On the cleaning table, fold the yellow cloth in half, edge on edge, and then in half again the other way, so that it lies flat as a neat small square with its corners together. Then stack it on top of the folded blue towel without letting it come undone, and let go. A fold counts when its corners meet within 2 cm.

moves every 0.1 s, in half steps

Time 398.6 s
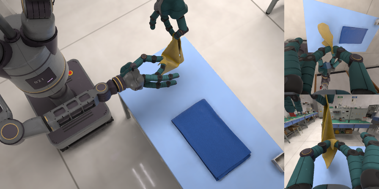C568 R509826422583514553554500416000t500482732i537624732m500510736r463624732e340794321 L526785440513597480564476427000t500517732i537376732m500489736r463376732e413653465

hold
hold
hold
hold
hold
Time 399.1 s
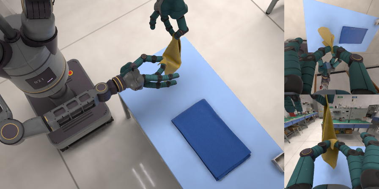C568 R509826422583514553554500416000t500482732i537624732m500510736r463624732e340794321 L526785440513597480564476427000t500517732i537376732m500489736r463376732e413653465

hold
hold
hold
hold
hold
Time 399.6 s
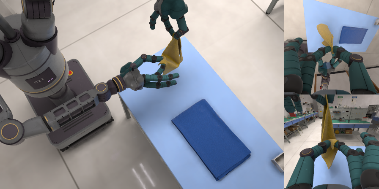C568 R509826422583514553554500416000t500482732i537624732m500510736r463624732e340794321 L526785440513597480564476427000t500517732i537376732m500489736r463376732e413653465

hold
hold
hold
hold
hold
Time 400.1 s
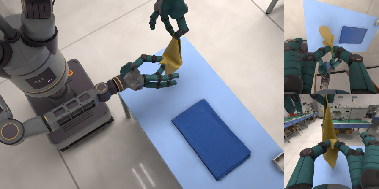C568 R509826422583514553554500416000t500482732i537624732m500510736r463624732e340794321 L526785440513597480564476427000t500517732i537376732m500489736r463376732e413653465

hold
hold
hold
hold
hold
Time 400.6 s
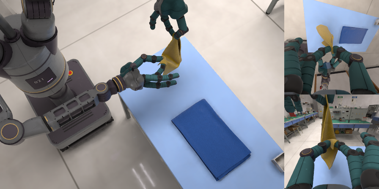C568 R509826422583514553554500416000t500482732i537624732m500510736r463624732e340794321 L526785440513597480564476427000t500517732i537376732m500489736r463376732e413653465

hold
hold
hold
hold
hold
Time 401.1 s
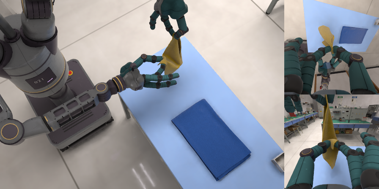C568 R509826422583514553554500416000t500482732i537624732m500510736r463624732e340794321 L526785440513597480564476427000t500517732i537376732m500489735r463376732e413653465

hold
hold
hold
hold
hold
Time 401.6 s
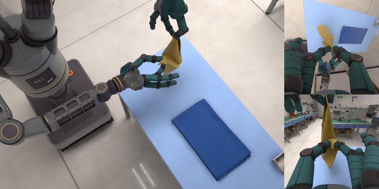C568 R509826422583514553554500416000t500482732i537624732m500510736r463624732e340794321 L526785440513597480564476427000t500517732i537376732m500489735r463376732e413653465

Rt500515494i500502499m500478490r500502499
R496498500t500511496i500514493m500485493r500514493
R496500500t500501498i500522488m500500497r500526485
R496502500t500502499i500529482m500502499r500534478
R495504499t500496500i500525483m500508499
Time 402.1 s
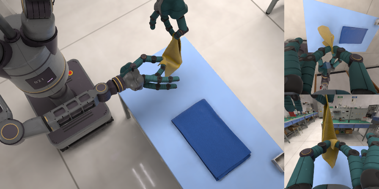C568 R509827422584514553554500416002t500482732i537645721m500513735r463649719e340795321 L526785440513597480564476427000t500517732i537376732m500489735r463376732e413653465

R492506498t500498500i500518487m500505499r500515488
R491508496t500492500i500510492m500510499 L496496500498496501500e509506479
R488510495t500489500m500511500r500503497 L497496499494490501500e507506473
R485512495t500485500m500514501 L499496498492484502500e506506471
R482512492t500484500m500515501 L497494499490478503500e506506467
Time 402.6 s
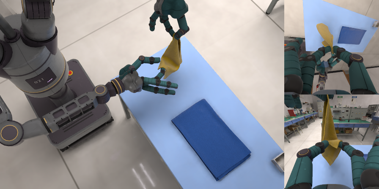C568 R507830421584514553554500416023t500474732i537664707m500525734r463663707e337798321 L527785439513597478568475431000t500517732i537376732m500489735r463376732e413654462

R478514490t500488500 L497496499489474504500e504506463
R474514487t500499500m500500499 L498496497486470503500e504508463
R475510493500502500500t500499500m500499500 L499496498486468503500e504508463
R481508499500506500500m500499500 L498496497486468503500e505508465
R481508504500508500500t500499500 L499496498486468503500
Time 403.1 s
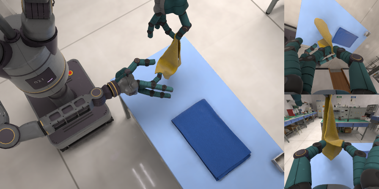C568 R502834418585513551552500414044t500462732i537664707m500535735r463664706e332801319 L527785438517594469586471459000t500517732i537376732m500489735r463376732e412654455

R477512504500508500500e495496496 L498498497486468503500
R474514503500508500500e492494493 L498496497486468503500
R474512503500510500500e491502496 L498496497486468503500
R472514504500510500500 L497496495484468504500
R472516504500510500500 L497496495485468506500
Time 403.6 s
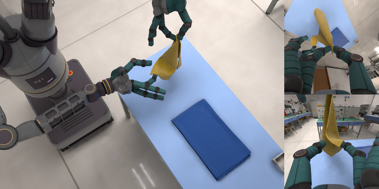C568 R496839419589513543544500410044t500462732i537664707m500535735r463664706e329801317 L528786436523590462596472491000t500517732i537376732m500489735r463376732e411653456

R473518506500512500500 L497496495486470508500
R474516508500512500500 L499496494487470510500
R476518511500512500500 L500498493486470512500
R480516509500514500500 L500496491486470512500
R480518514500516500500 L500496491486472512500
